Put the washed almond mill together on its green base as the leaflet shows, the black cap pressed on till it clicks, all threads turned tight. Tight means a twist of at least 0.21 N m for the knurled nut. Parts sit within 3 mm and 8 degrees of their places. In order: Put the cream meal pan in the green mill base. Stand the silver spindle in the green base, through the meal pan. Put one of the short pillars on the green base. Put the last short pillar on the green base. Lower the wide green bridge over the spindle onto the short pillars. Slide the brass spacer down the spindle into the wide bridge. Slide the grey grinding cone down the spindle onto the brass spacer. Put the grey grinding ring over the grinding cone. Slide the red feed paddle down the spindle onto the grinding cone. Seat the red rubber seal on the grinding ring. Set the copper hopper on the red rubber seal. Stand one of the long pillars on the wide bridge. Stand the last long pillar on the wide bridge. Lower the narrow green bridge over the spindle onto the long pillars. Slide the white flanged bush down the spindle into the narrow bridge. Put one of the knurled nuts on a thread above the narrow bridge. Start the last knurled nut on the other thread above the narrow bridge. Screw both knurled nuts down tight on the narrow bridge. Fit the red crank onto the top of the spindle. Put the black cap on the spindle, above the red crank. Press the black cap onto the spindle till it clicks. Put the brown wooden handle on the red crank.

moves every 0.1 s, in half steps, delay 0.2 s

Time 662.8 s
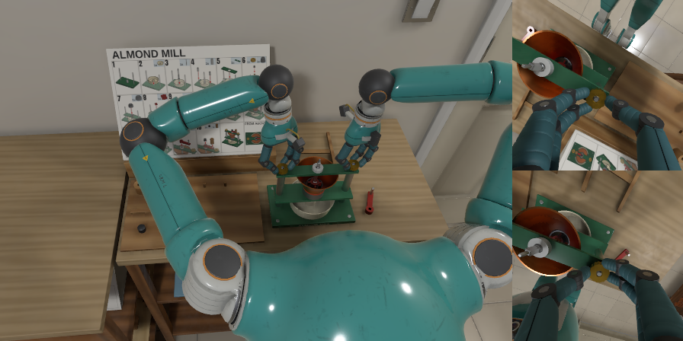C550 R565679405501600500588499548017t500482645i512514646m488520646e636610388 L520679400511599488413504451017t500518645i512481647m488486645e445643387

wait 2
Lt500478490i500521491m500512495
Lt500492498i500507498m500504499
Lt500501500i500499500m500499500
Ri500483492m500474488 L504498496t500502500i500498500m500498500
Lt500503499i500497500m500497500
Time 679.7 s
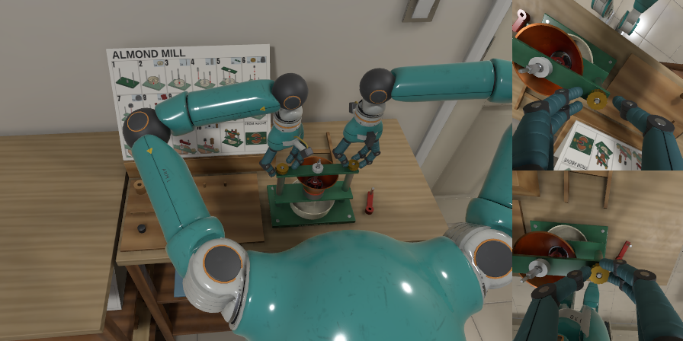C550 R565679406500600501598500520015t500483644i512511646m488520646e636608387 L521679400502600501416502445043t500530645i512471647m488471647e448637387

Lt500495500i500506500m500505500
Lt500495500i500506500m500505500
Lt500495500i500506500m500505500
Lt500495500i500506499m500505500
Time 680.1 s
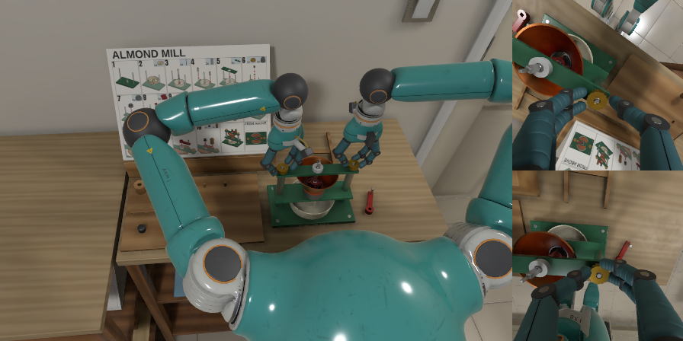C550 R565679406500600501598500520015t500483644i512511646m488520646e636608387 L521679400502600501416502445030t500524645i512478647m488477647e448637387

Lt500495500i500506499m500505500
Lt500501500i500501499m500505500
Lt500499500i500502500m500501500
Lt500488496i500510497m500508497
Lt500476490i500518493m500516493
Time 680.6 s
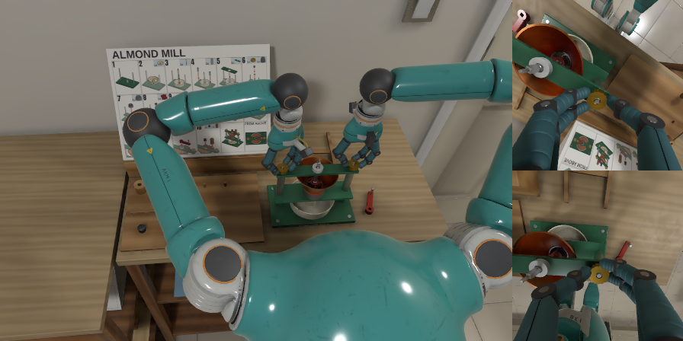C550 R565679406500600501598500520015t500483644i512511646m488520646e636608387 L521679400502600501416502445023t500522646i512481647m488482647e448637387

L500500497500502500500i500518493
L501498499500516500500t500478490i500518493m500516494
L501498499500528500500
L501498499500522500500t500477489i500519492m500517493
Lt500475487i500521491m500519492
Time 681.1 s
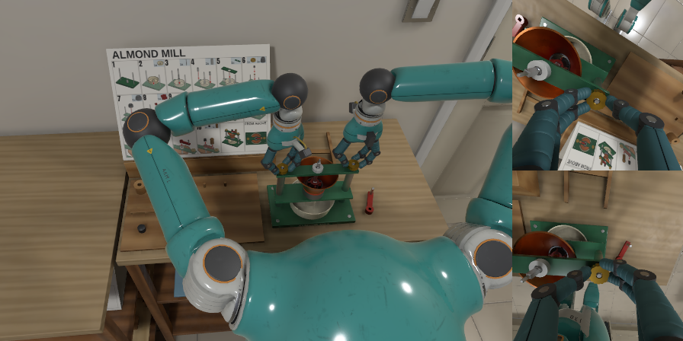C550 R565679406500600501598500520015t500483644i512511646m488520646e636608387 L521679400502600501412502452018t500519645i512483647m488483646e448637387

Lt500472486i500523490m500521491
Lt500471484i500524489m500522490
Lt500478489i500519492m500517493
Lt500492497i500507498m500506498
Lt500501500i500499500m500499500
Lt500502500i500498500m500498500
Lt500503500i500497500m500496500
Lt500503500i500496500m500496500
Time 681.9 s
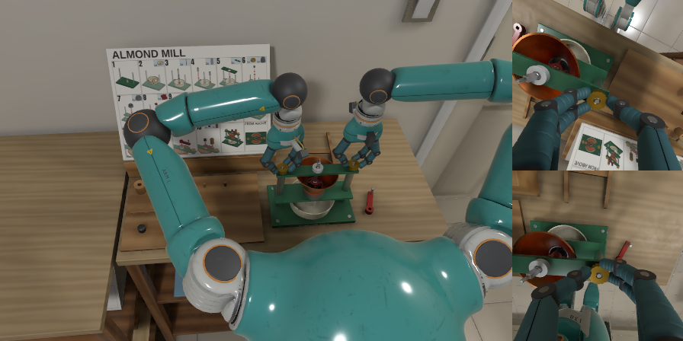C550 R565679406500600501598500520015t500483644i512511646m488520646e636608387 L521679400502600501410502458021t500520645i512482647m488483646e448638387

L501498499t500506500i500493500m500493500
Lt500504500m500494500
Li500496500m500496500
hold
